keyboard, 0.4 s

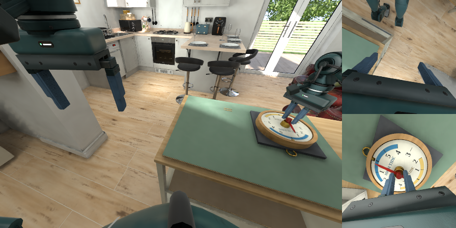R 469 320 363, 0 100 0, -37 0 93, 24. L -157 138 202, 0 100 0, -100 0 6, 110. Base. Camera 408, 0 63 77, 100 0 0

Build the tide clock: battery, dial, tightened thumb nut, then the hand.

R> a1 r39 s1
